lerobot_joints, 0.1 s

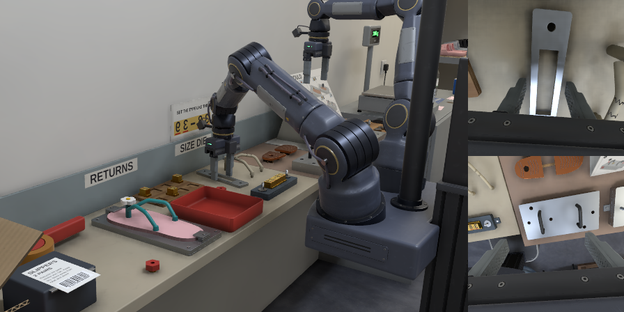R joints 18 13 13 79 -23 87 -5, 443 -365 1101, 0 0 -100, 0 -100 0, 110. L joints -19 69 9 62 -31 62 33, 570 -30 818, 0 0 -100, -12 -99 0, 55. Torso joints 490. Camera -426 1311 1351, 56 -78 -27, -81 -59 4
{"right_j1.pos": 18.5, "right_j2.pos": 12.6, "right_j3.pos": 13.0, "right_j4.pos": 78.8, "right_j5.pos": -22.8, "right_j6.pos": 86.9, "right_j7.pos": -4.9, "right_grip.pos": 100, "left_j1.pos": -18.7, "left_j2.pos": 68.7, "left_j3.pos": 9.0, "left_j4.pos": 61.9, "left_j5.pos": -30.8, "left_j6.pos": 61.6, "left_j7.pos": 33.2, "left_grip.pos": 50, "t1.pos": 489.9}

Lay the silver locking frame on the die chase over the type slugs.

{"right_j1.pos": 18.5, "right_j2.pos": 12.6, "right_j3.pos": 13.0, "right_j4.pos": 78.9, "right_j5.pos": -22.8, "right_j6.pos": 86.9, "right_j7.pos": -5.0, "right_grip.pos": 100, "left_j1.pos": -18.5, "left_j2.pos": 69.0, "left_j3.pos": 8.8, "left_j4.pos": 61.9, "left_j5.pos": -30.9, "left_j6.pos": 61.2, "left_j7.pos": 33.2, "left_grip.pos": 50, "t1.pos": 489.9}
